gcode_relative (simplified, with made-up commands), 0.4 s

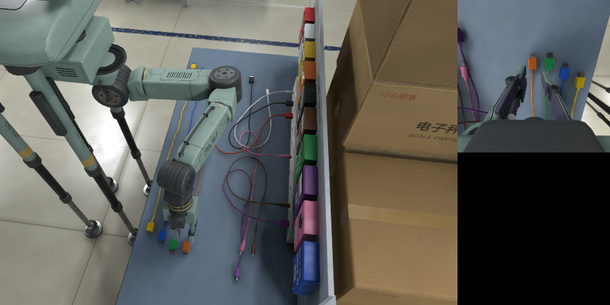R 523 -389 65, 1 -16 -99, -100 -2 0, 28. Base. Camera 693 -717 975, -8 56 -82, 99 14 0

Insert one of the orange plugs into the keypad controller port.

G91 G1 X-0.9 Y-2.1 Z-16.2 A-0.2 B0.0 C-1.9 S28.1
